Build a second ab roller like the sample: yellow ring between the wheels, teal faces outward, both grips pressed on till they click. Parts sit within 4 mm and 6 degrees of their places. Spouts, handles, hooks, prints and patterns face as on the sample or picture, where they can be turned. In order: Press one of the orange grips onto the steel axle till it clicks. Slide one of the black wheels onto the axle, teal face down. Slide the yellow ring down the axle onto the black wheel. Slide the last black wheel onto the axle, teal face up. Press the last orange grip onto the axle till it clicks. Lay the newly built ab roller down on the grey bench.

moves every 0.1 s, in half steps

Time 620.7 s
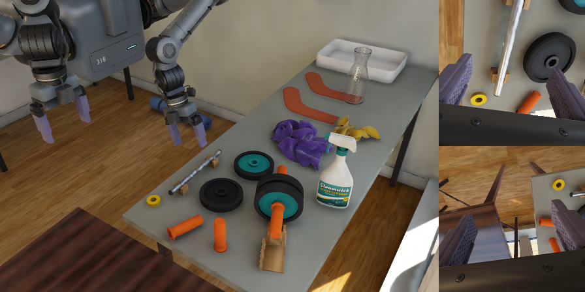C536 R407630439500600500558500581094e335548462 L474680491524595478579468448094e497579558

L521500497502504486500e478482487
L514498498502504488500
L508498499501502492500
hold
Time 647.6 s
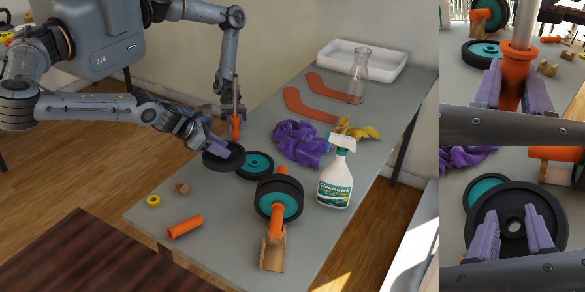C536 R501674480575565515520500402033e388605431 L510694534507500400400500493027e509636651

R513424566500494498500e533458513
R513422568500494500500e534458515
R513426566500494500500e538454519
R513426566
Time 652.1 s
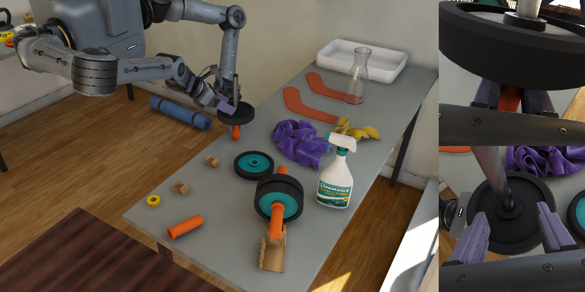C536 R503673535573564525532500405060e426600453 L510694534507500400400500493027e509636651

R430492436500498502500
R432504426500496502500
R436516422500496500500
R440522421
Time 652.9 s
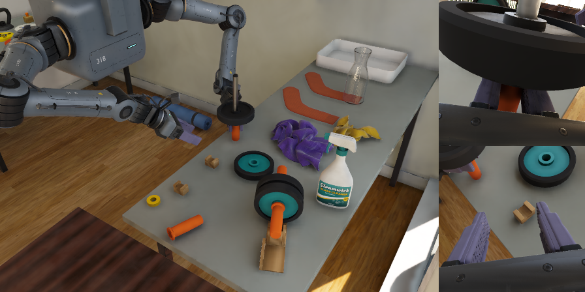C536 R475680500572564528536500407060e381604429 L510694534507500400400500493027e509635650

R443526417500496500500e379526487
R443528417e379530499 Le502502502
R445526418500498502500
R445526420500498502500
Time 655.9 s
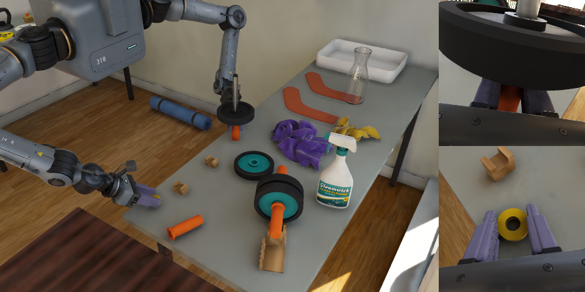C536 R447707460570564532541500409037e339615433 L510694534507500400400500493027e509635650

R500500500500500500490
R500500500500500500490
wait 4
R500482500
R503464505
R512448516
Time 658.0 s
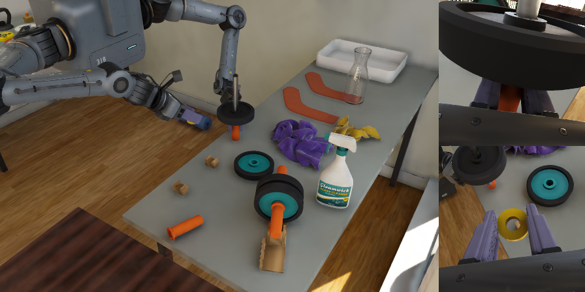C536 R478660500565564541553500415037e373599429 L510694534507500400400500493027e509636650

R553440568500494500500
R555442568500494500500
R555446570500494500500
R556452573500494500500e584458538
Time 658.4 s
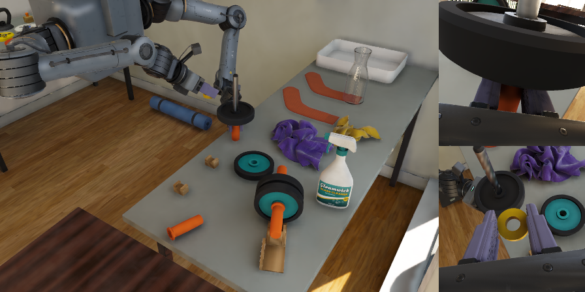C536 R492645517562565544558500418037e392590434 L510694534507500400400500493027e509636650

R560458575500494498500
R560468577500494498500
R558476577502494500500
R551484566502494500500
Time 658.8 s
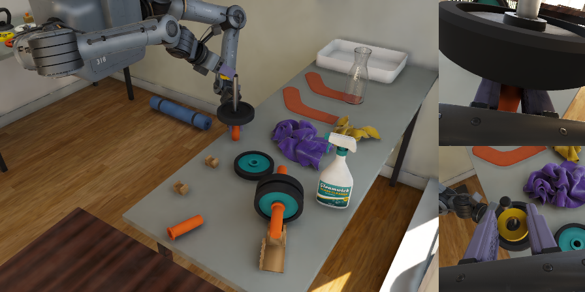C536 R504639532560564547561500421037e411584445 L510694534507500400400500493027e509636650

R543492553
R527504536500498498500e536494531
R515510520e520496519
R507508507e509504507
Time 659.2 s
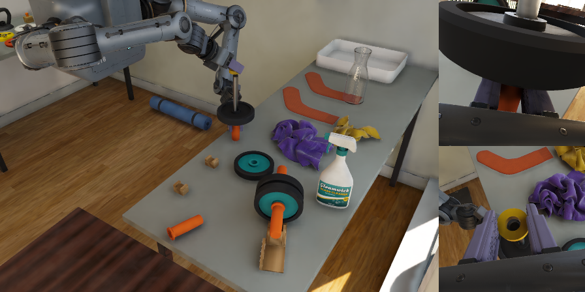C536 R511640541560564548563500422037e420583452 L510694534507500400400500493027e509636650

Re504504503
hold
hold
R500502498500500502500
R500506498
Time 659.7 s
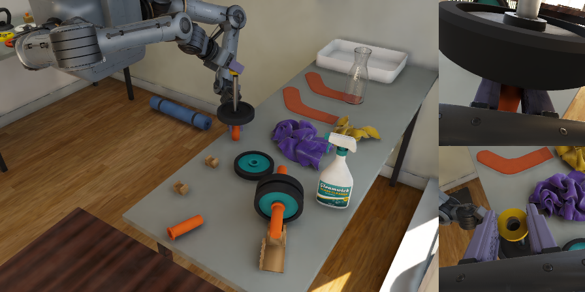C536 R511640541560564548563500422037e420583452 L510694534507500400400500493027e509636650

R500514498
R500520498
R500526500
R500536500
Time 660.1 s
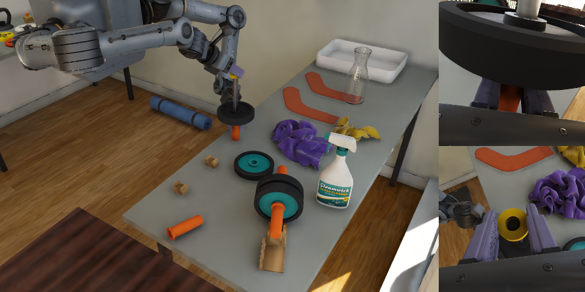C536 R511644541559564548563500422037e421586452 L510694534507500400400500493027e509636650

R500554500
R500568500
R498582498
R500584500
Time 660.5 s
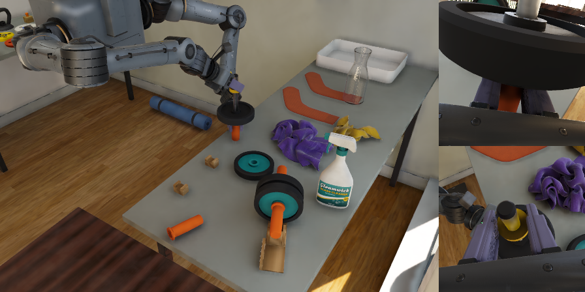C536 R511659541559564548563500422037e423595451 L510694534507500400400500493027e509636650

R500578500
R500568500
R498548500e506524503
R498530498500500500516
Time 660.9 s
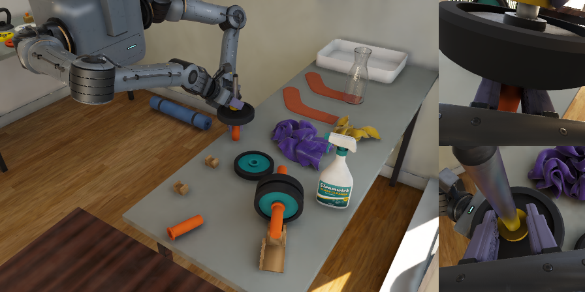C536 R511674541559564548563500422037e425604451 L510694534507500400400500493027e509636650

R500514498
R500506500
hold
hold
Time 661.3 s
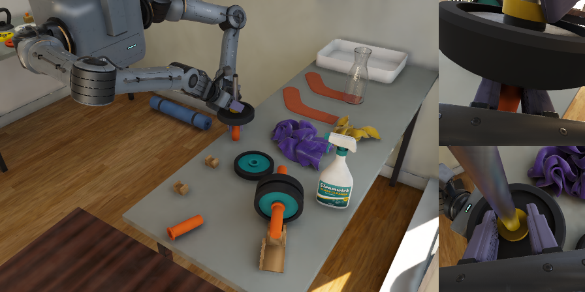C536 R511675541559564548563500422038e425605451 L510694534507500400400500493027e509635650

hold
hold
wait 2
R487488490500500500503
R475478476
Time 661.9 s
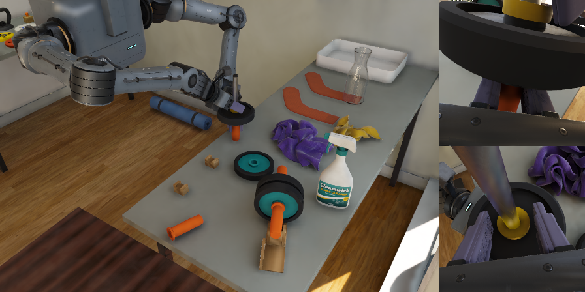C536 R510675540559564548563500422053e424604450 L510694534507500400400500493027e509636650

R472472452500504500500
R481472431500508500500
R508488416500510500500
R537508412500512500500
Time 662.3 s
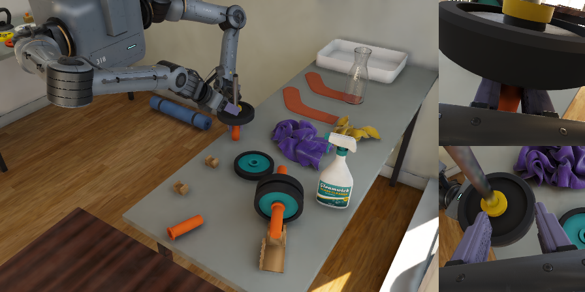C536 R507670526562564545559500419056e414601443 L510694534507500400400500493027e509635650

R552526414500514500500e493508495
R556536419500516500500e502514500
R553548427498516500500
R546562434500514500500
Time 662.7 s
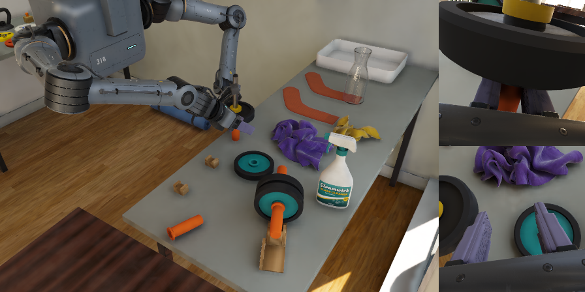C536 R517676509566564539550500414056e414605442 L510694534507500400400500493027e509635650

R538572445500514500500
R530574458500514500500
R517564476
R505546491498504500500
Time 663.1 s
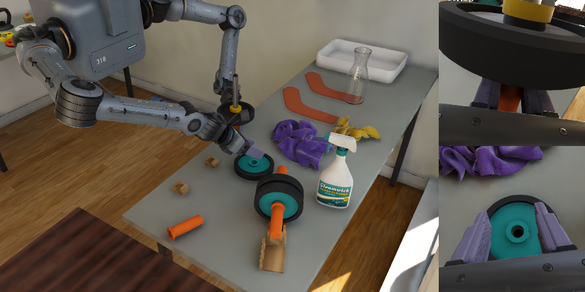C536 R525692498569565532542501409056e416616444 L510694534507500400400500493027e509636650

R500524498
hold
hold
hold
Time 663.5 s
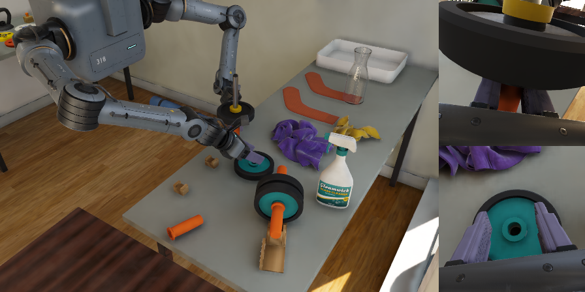C536 R525696498570565531541500409056e417617445 L510694534507500400400500493027e509635650

R500514500
R500528502502500498500
R497528504
R498522500500500500500
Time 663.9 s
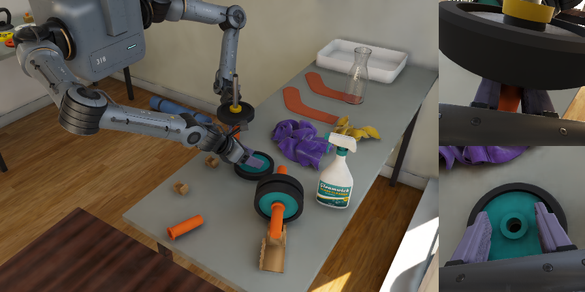C536 R525701498570564532541500409056e417621446 L510694534507500400400500493027e509636650

hold
R500504502
R500502502500500500460
R500502500500500500460
R500502500500500500460
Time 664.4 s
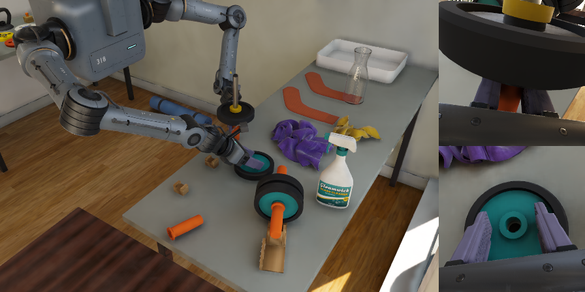C536 R525702498570564532541500409056e417621446 L510694534507500400400500493027e509636650

hold
R500502500500500502460
hold
hold
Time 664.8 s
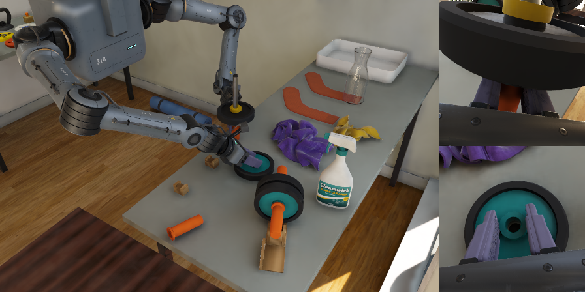C536 R525702498570564531541500409035e417621446 L510694534507500400400500493027e509635650

R498502500500500500500
hold
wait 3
R500484502
R500464502
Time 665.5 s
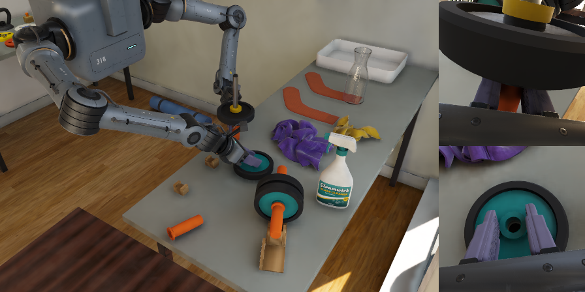C536 R525700498570564531541500409035e417621446 L510694534507500400400500493027e509636650

R501438506
R497422510500502500500e493450489
R496406518e495438491
R494398525500502498500
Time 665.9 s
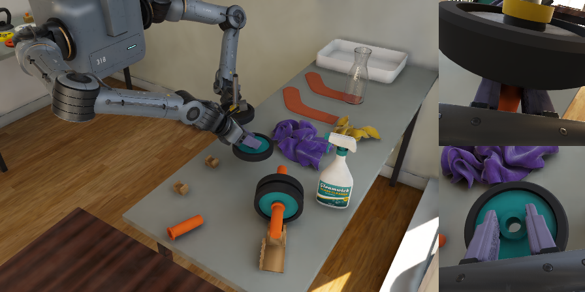C536 R524682501570564531540500408035e415610444 L510694534507500400400500493027e509636650

R492398529500504498500
R492398529500504500500
R492398529500502500500
R492398531500502500500
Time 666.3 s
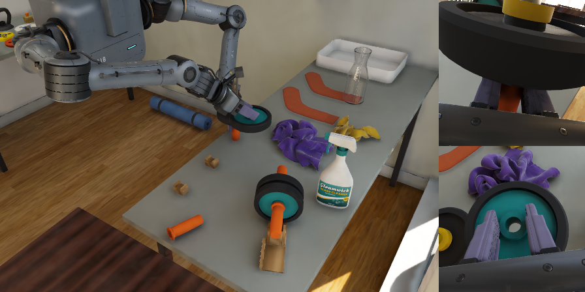C536 R522660508571564529537500407035e414598443 L510694534507500400400500493027e509636650

R489402535500502500500e500440512
R488404541500504500500e502436516
R485410548e507440523
R481418560500502498500e510446528
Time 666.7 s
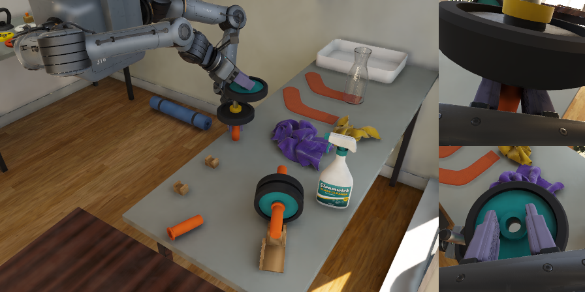C536 R519641516571565527535500406035e415585447 L510694534507500400400500493027e509635650

R476440573500502498500e518456533
R472464583500502500500e529464540
R475486579500504500500e531474541
R479500566e529484536
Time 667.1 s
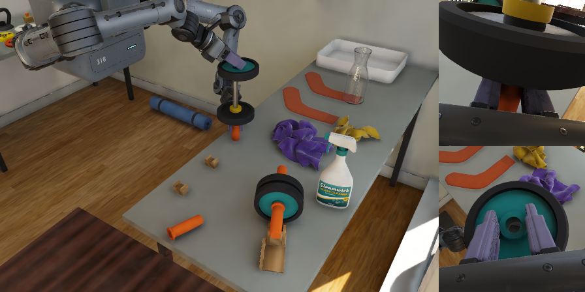C536 R513633535572564525533500406035e420576456 L510694534507500400400500493027e509636650

R486510544e521496523
R492514525e514502514
R496512512
hold
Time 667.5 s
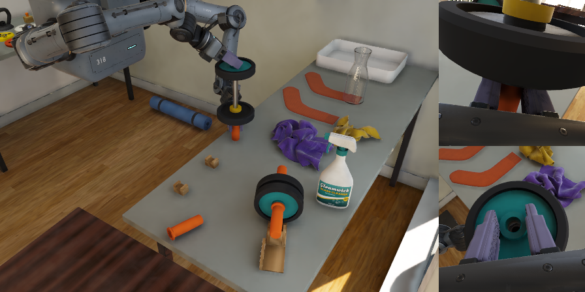C536 R511635540572564525533500406035e424576459 L510694534507500400400500493027e509636650

hold
R500498498
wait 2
R500502500
R500506498
R498512498502500498500
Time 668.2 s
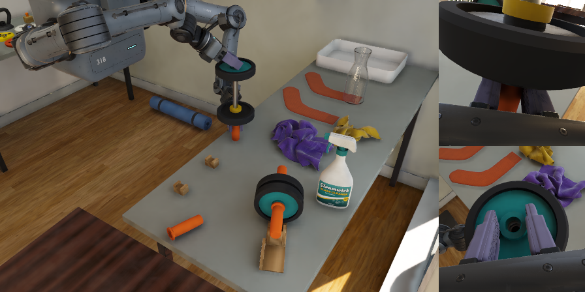C536 R511636540572564525533500406035e424577459 L510694534507500400400500493027e509636650

R498516500
R500524500
R502532500
R500546500
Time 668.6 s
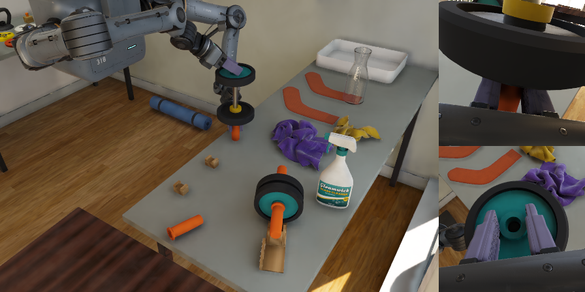C536 R511641540573563526533500406035e425580458 L510694534507500400400500493027e509636650

R500562500
R500574500
R500578500e516540502
R500570500e512534502
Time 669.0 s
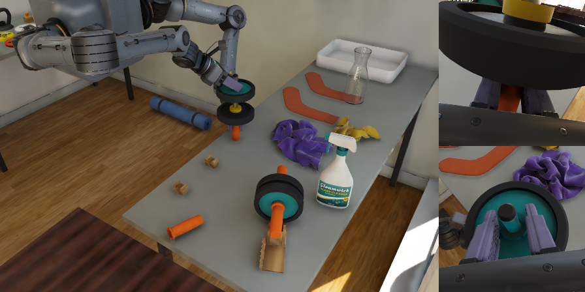C536 R511657540573563526533500405035e428590458 L510694534507500400400500493027e509636650

R500560500e512538502
R498544498
R500528498500500500512
R500514498
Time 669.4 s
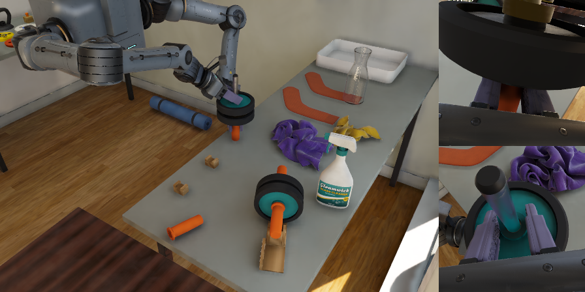C536 R511668540573564526533501406035e430596457 L510694534507500400400500493027e509635650

hold
hold
hold
hold
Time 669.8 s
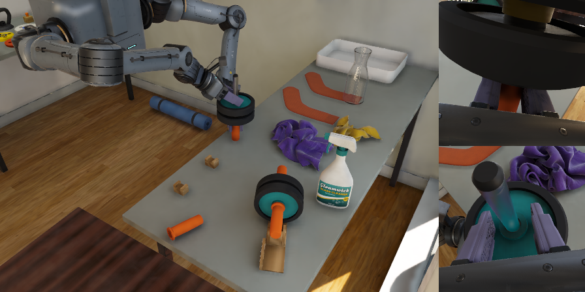C536 R511668540573563525533500405047e430596457 L510694534507500400400500493027e509636650

R484490496500500502496
R466480485
R451476463495498505500
R442482441490498511500
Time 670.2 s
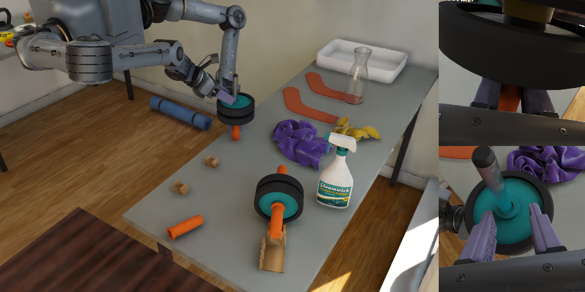C536 R503664534571566524533499406043e425593453 L510694534507500400400500493027e509636650

R444496421488496514500
R452510408485496518500e439472459
R460520399483496520500e442474466
R466524398483496520500e446482470
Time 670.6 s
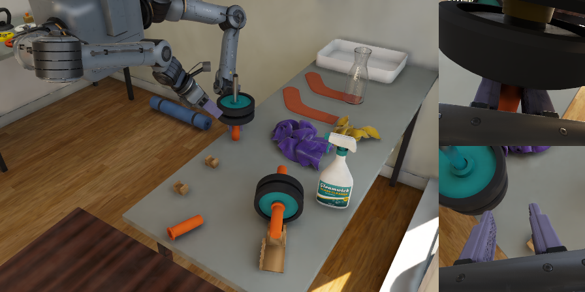C536 R493667513561577518537493407043e411587444 L510694534507500400400500493027e509635650

R468528399485496522500e449488473
R470528399485494522500
R470528399483494520500
R468530399483496520500
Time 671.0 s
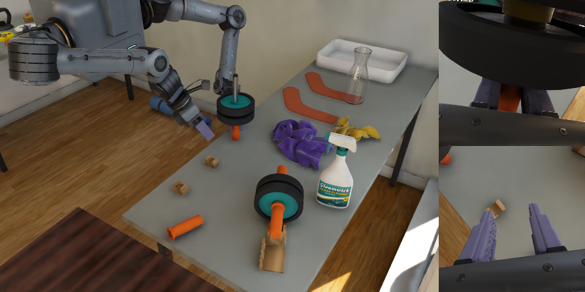C536 R486673491547588510542488410043e401585439 L510694534507500400400500493027e509636650

R468528399483496520500
R470528399483496520500e480490495
R470528397483496520500e484488498
R470526397483496520500
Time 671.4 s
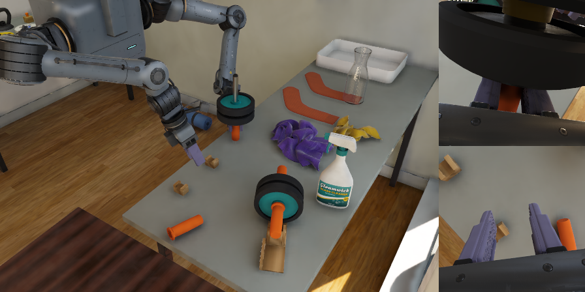C536 R478679467533594500547484413043e395584437 L510694534507500400400500493027e509636650

R470526399483496520500
R470526399483496520500
R470530399483496520500
R472532401483496518500
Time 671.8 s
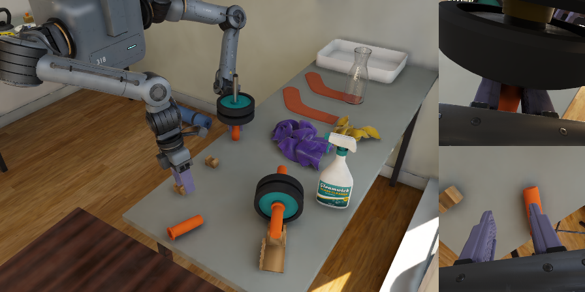C536 R472686445518598489553481417043e395585436 L510694534507500400400500493027e509636650

R473536407485496518500e507524495
R475538416486496516500e507536493
R485542445490498511500e507542493
R494540473495498505500
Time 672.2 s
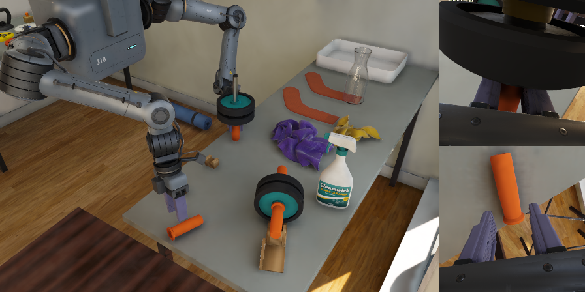C536 R467695430509598482557480420043e396592435 L510694534507500400400500493027e509636650

R497524490
hold
hold
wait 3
R502498500
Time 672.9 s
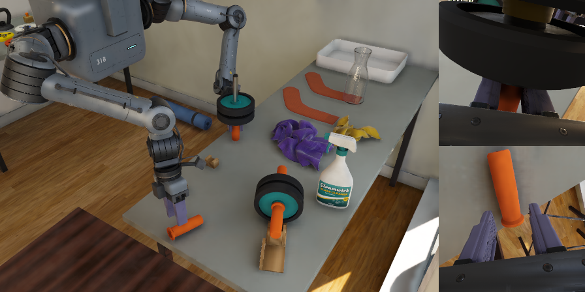C536 R467696429509598481558480421043e397594435 L510694534507500400400500493027e509636650

hold
hold
hold
R500516498e499522496
R501534496e499536494
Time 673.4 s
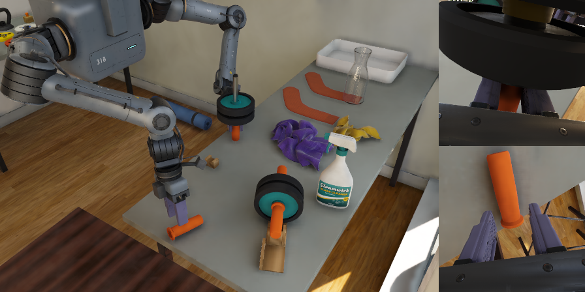C536 R468696429509598481558479421043e397595435 L510694534507500400400500493027e509636650

R501542496e505536497
R503540494e510524501
R501534496e506518501
R500522498
